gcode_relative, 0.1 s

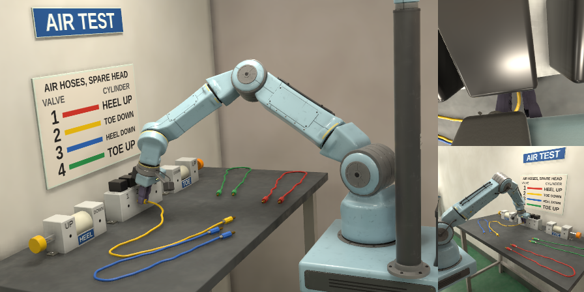R 724 43 868, 32 1 -95, 0 -100 -1, 13. Base. Camera -247 1396 1346, 45 -87 -20, -89 -45 -7

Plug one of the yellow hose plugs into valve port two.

G91 G1 X0.0 Y0.0 Z0.0 A0.0 B0.0 C0.0 S0.0
